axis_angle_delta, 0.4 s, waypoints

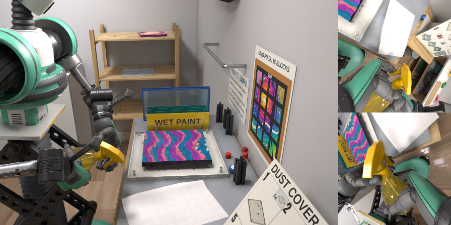R 200 -229 173, -33 94 -9, 39 5 -92, 80, tips 14 -2 126, 21 93 127, 4 93 126, -12 95 123, -28 92 108. L 285 -252 193, -16 -98 -14, -41 -7 91, 56, tips 16 -12 125, 20 -81 125, 4 -84 125, -13 -76 122, -28 -78 109. Base. Camera 443 -943 613, 4 92 -39, 100 -5 -2

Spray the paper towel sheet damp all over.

right position: 4.6 1.3 0.1; rotation: -0.35 -0.49 -0.80 0.3; gripper: 6.5; thumb: 0.0 3.6 0.0; index: -0.1 -1.6 0.1; middle: 0.0 -2.1 -0.3; ring: 0.1 -0.8 0.1; little: 0.0 0.1 0.0
left position: 4.6 1.4 0.2; rotation: -0.63 0.77 0.11 0.1; gripper: 7.4; thumb: 0.0 0.9 0.0; index: 0.1 -1.3 0.0; middle: 0.0 -1.0 0.0; ring: 0.0 -1.3 0.0; little: 0.0 -1.3 -0.1
